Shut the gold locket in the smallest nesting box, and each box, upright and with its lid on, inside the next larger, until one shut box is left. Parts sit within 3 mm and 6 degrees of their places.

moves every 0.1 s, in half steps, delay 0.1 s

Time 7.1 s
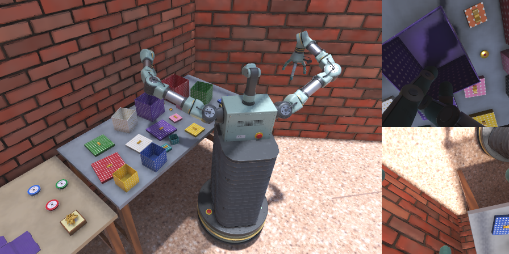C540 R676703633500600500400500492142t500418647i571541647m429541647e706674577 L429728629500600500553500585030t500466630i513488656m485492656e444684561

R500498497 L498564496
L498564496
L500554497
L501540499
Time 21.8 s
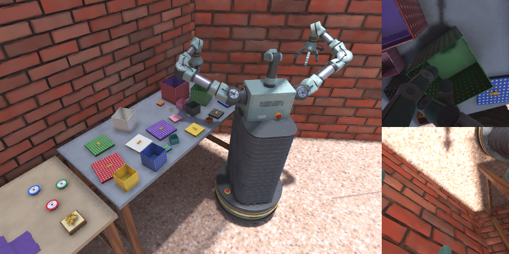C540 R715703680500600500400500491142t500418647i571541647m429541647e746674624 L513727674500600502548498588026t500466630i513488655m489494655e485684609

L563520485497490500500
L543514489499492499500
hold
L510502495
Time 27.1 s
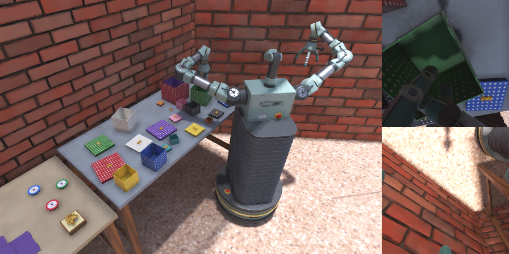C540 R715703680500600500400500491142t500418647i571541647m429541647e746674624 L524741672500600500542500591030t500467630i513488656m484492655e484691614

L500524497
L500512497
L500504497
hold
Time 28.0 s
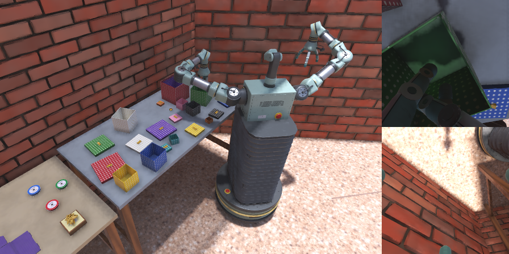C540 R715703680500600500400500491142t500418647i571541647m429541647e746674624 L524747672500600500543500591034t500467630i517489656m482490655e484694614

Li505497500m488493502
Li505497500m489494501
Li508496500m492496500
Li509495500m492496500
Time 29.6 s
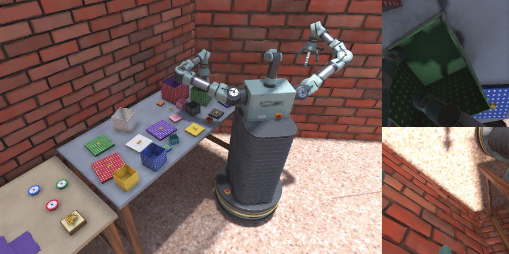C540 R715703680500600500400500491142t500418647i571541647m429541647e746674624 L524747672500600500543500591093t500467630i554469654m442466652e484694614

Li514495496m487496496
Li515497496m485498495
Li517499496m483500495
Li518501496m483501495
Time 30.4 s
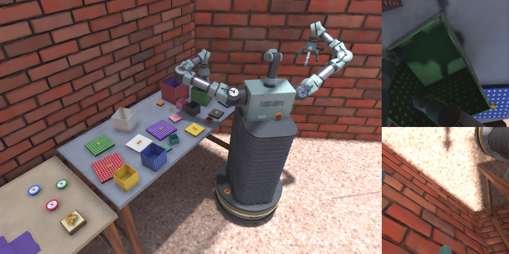C540 R715703680500600500400500491142t500418647i571541647m429541647e746674624 L524747672500600500542500591093t500467630i553468654m441467653e484694614

L500402497
L500370497
L499352499
L486344500499502501500
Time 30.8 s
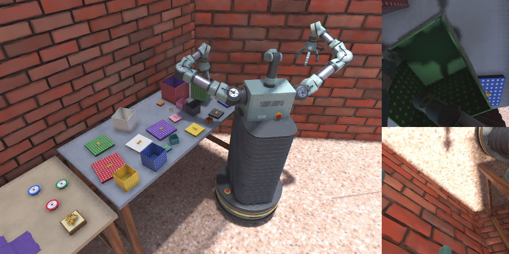C540 R715703680500600500400500491142t500418647i571541647m429541647e746674624 L524733672500600500543500591092t500467630i553469654m441467653e486687614

L465348505499506501500
L425378512500512500500
L389414519500516500500
L359452525500520500500
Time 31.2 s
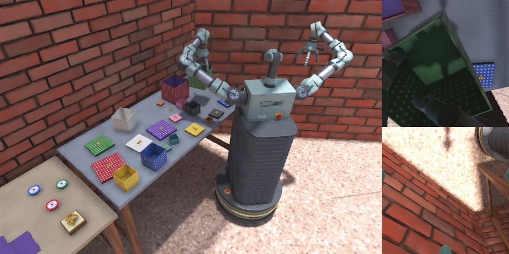C540 R715703680500600500400500491142t500418647i571541647m429541647e746674624 L519708673500600500545500589092t500467630i553469654m441467653e491672612

L348478528501524501500
L345494528501524501500
L352500526500524503500
L372506523500520503500
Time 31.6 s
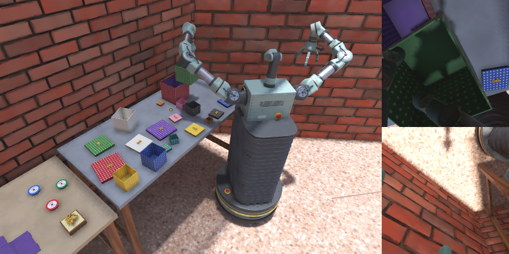C540 R715703680500600500400500491142t500418647i571541647m429541647e746674624 L494702678501600500556499583092t500467630i553469654m441467653e494667612

L397512519500516503500
L434522512500512503500
L465528505e496528519
L487522499e489524506
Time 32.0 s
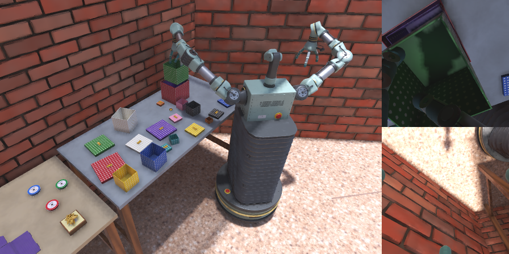C540 R715703680500600500400500491142t500418647i571541647m429541647e746674624 L475704682501600500564499577092t500467630i553469654m441467653e498668619

L497512497501500501500
hold
hold
hold
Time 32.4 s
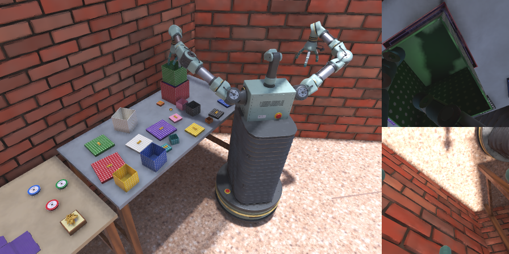C540 R715703680500600500400500491142t500418647i571541647m429541647e746674624 L473707682500600500565500576092t500467630i553469654m441467653e496671619

hold
hold
hold
hold
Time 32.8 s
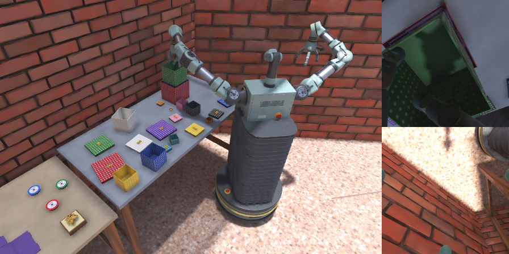C540 R715703680500600500400500491142t500418647i571541647m429541647e746674624 L473707682500600500565500576092t500467630i553469654m441467653e496671619

L503498494
hold
hold
hold
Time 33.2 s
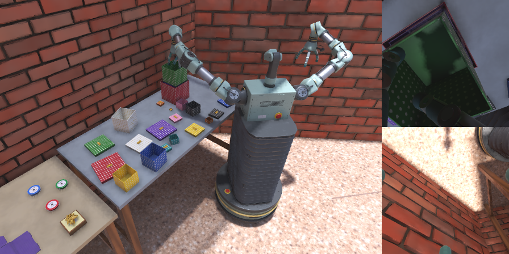C540 R715703680500600500400500491142t500418647i571541647m429541647e746674624 L473707682500600500565500576092t500467630i553469654m441467653e495671618

L500508497499500501500
L498520496497500503500
L497538494
L498552496
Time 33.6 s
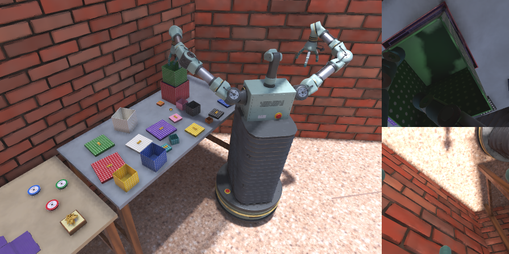C540 R715703680500600500400500491142t500418647i571541647m429541647e746674624 L473709682499600500565501576092t500467630i553469654m441467653e495672618

L498568496
L501582496
L501590496
L501592496
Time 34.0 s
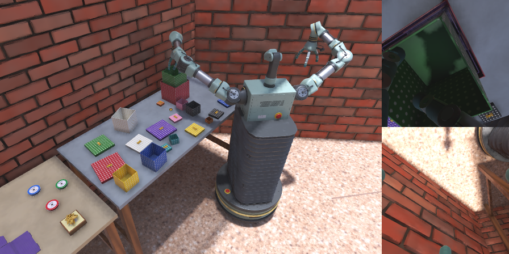C540 R715703680500600500400500491142t500418647i571541647m429541647e746674624 L473720682499600499565502576092t500467630i553469654m441467653e490679615

L500592497500502500500
L503588497
L503576497
L503560497
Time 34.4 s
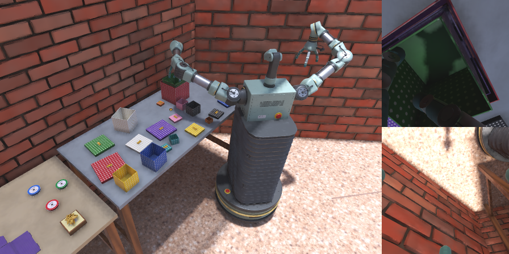C540 R715703680500600500400500491142t500418647i571541647m429541647e746674624 L473736681499600499565502576092t500467630i553469654m441467653e485688613

L500540497
L500524497
L501510499
L503502497
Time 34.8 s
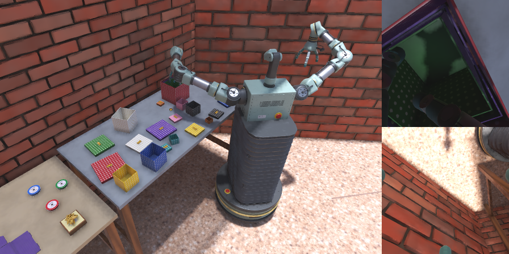C540 R715703680500600500400500491142t500418647i571541647m429541647e746674624 L473745681499600499565502576092t500467630i553469654m441467653e483693612

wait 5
L501496499
hold
hold
Li466516503m534519504
L501490499i443527496m555531500
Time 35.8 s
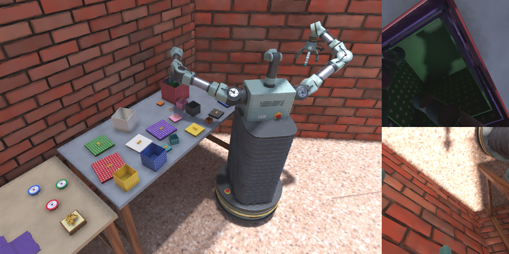C540 R715703680500600500400500491142t500418647i571541647m429541647e746674624 L473746681499600499565502576092t500467630i553469654m441467653e483693612

L501472499i448523497m552528499
L500448497i479509497m521511498
L500426497i502499500m503502499
L500416497i505498501m496498501
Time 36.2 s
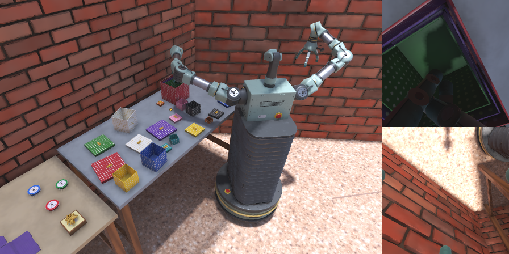C540 R715703680500600500400500491142t500418647i571541647m429541647e746674624 L473743681499600499565502576022t500467630i506491654m489495654e484691612

L501424499i505498501
L503442497i504498501
L503466497t500499499
hold
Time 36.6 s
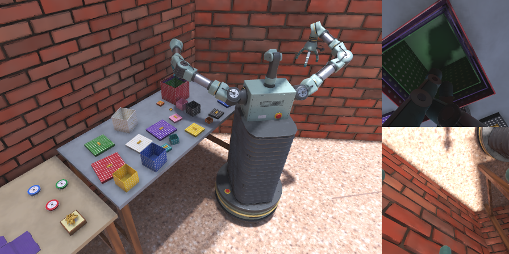C540 R715703680500600500400500491142t500418647i571541647m429541647e746674624 L473730681499600499565502576025t500467630i508490654m485493655e486685614

hold
L500498497
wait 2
B500501502
B498502507
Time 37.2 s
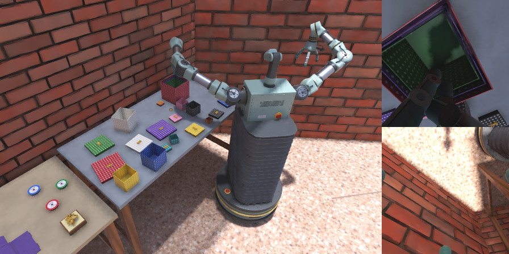C540 R715703680500600500400500491142t500418647i571541647m429541647e746674624 L473728681499600499566502576026t500466630i508490655m485493655e487684614

B496505515
B493508524
Li504497501 B491511532
B489513540
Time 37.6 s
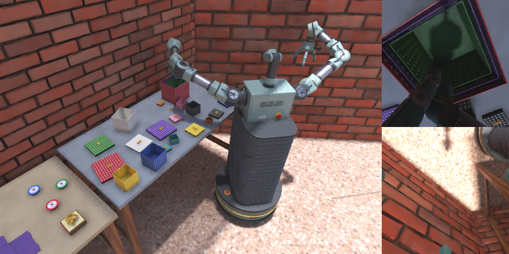C540 R709703683500600500401500487142t500418647i571541647m429541647e742674627 L467728674498600499562502578026t500466630i508490655m485493655e483684606

B488515547
Li504498501 B486517554
Li504498501 B484519559
Li506497501 B482521565
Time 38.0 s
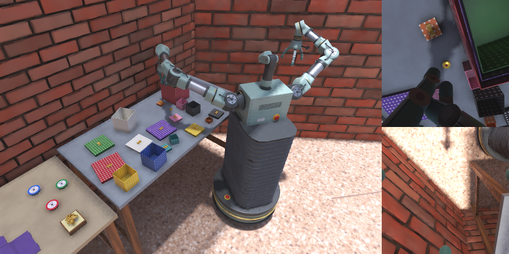C540 R687703688500600500404500473142t500418647i571541647m429541647e727674637 L448728646499600499551502586027t500466629i510489655m485493655e474684581

Li503498501 B480523570
Li503498501 B479524575
B478525578
Li504498501 B477526581
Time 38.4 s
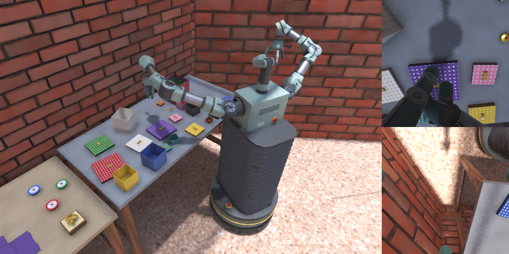C540 R653703689500600500411500454142t500418647i571541647m429541647e703674649 L428728599499600498532502595029t500466629i512488656m485493655e467684541

B477526582
B476526583
B476526584
B477526583
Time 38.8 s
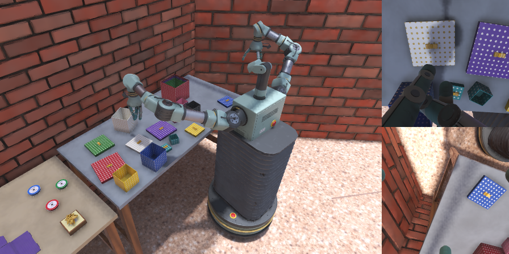C540 R613703682500600500425500434142t500418647i571541647m429541647e672674655 L417729540500600498508502600032t500466629i516486657m485493655e469684494

B477526582
B478525579
B479524576
B480523572
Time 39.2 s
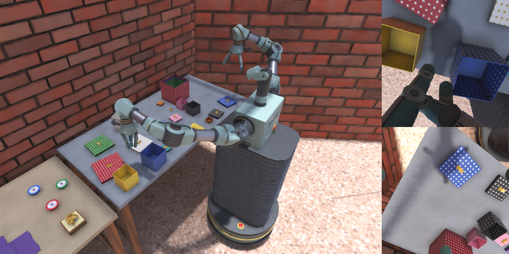C540 R577703666500600500444500417142t500418647i571541647m429541647e640674654 L422729480500600498483502599032t500466629i516486657m485493655e483684448

B481522567
B483520562
B485518556
B486516550
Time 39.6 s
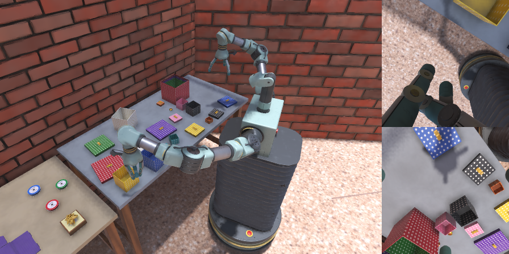C540 R550703646500600500462500408142t500418647i571541647m429541647e614674647 L436729432500600499464501593032t500466629i516486657m485493655e503684413

Lt500500501 B488514543
B490511535
B493509527
B495506519
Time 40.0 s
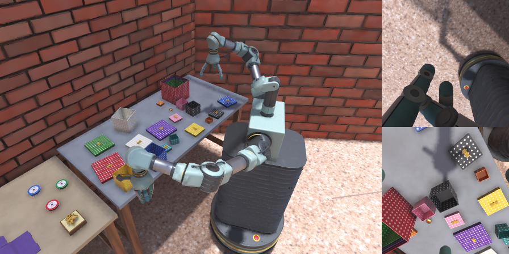C540 R535703630500600500474500403142t500418647i571541647m429541647e599674640 L451729403501600499451501587032t500466630i516486657m485493655e519684393

B497504511
B500501506
B506499509
B512498521
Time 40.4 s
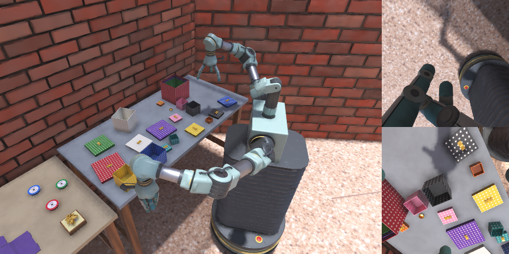C540 R531703625500600500478500402142t500418647i571541647m429541647e594674637 L456729395501600499448501585032t500466630i516486657m485493655e524684388

B519498534
B525497546
B531497555
B536496564
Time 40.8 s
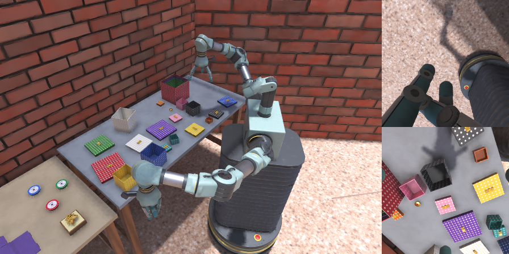C540 R513703621500600500487500401142t500418647i571541647m429541647e574674638 L460728384501600498440502580032t500466630i516486657m485493655e528684384

B539496570
B541496574
B543497576
B543496577
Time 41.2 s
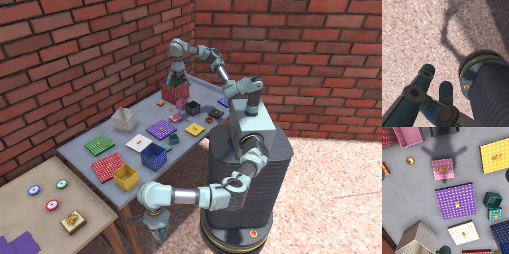C540 R474703604500600500508500400142t500418647i571541647m429541647e531674634 L470728362501600499425502566032t500466630i516486657m485493655e538684375

B541496575
B538497570
B535497563
B531497555
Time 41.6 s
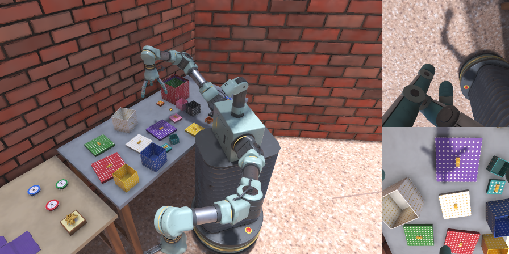C540 R437703577501600500530500405142t500418647i571541647m429541647e486674618 L487729340502600499412502548032t500466630i516486657m485493655e551684367

B525497545
B518498533
B511498521
hold
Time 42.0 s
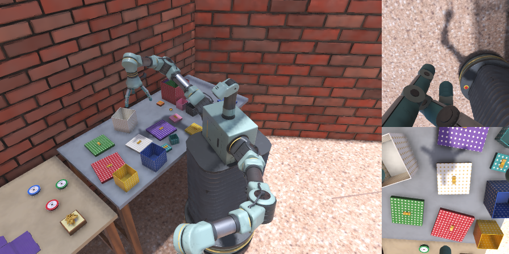C540 R418703555501600500543500410142t500418647i571541647m429541647e461674604 L501729328502600499406502535032t500466630i516486657m485493655e560684364

hold
hold
hold
hold
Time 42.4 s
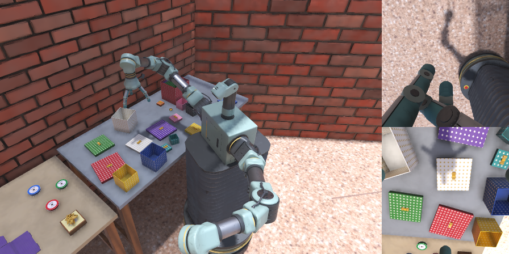C540 R417703554500600500544500410142t500418647i571541647m429541647e458674603 L503728327501600499406501534032t500466630i516486657m485493655e561684364

Rt500501500
R501498501t500517507i493496504m507496504
Rt500550510i476489509m523487509
Rt500580501i455478510m543475510
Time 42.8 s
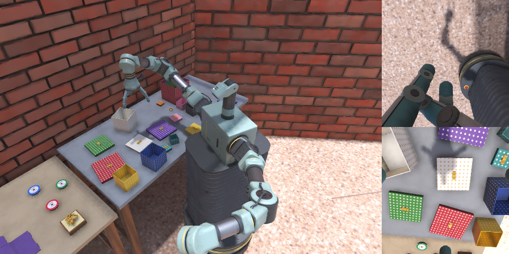C540 R416703553500600500544500410142t500422648i570540647m430540647e458674602 L502729327502600499406502534032t500466630i516486657m485493655e560684364

Rt500593478i455479506m543475506
Ri462481500m536478500
Rt500532482m521487498
Rt500510493
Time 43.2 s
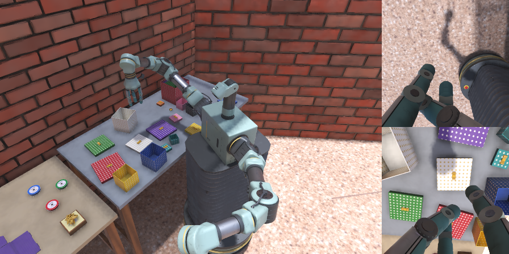C540 R417703554500600500544500410038t500521639i524518657m474515657e458674603 L503728327501600499406502534032t500466630i516486657m485493655e560684364

hold
R502500504500502500500t500504497 L503496506
R489510517500508500500 L506488522
R476526535500520500500 L510478548
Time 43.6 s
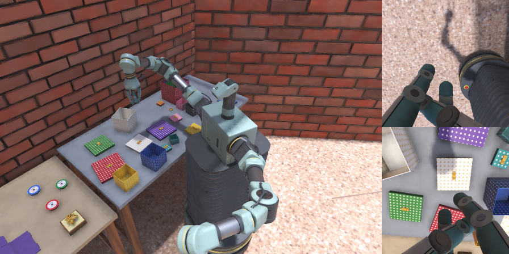C540 R416703554500600500544500410028t500531632i513513655m485508655e458674603 L502728327502600499406502534032t500466630i516486657m485493655e560684364

R454550561500534500500t500501499 L514464582
R438568581500548500500 L519452611501500501500
R425582597500556500500 L521444629
R420588603500560500500 L523444631501500501500
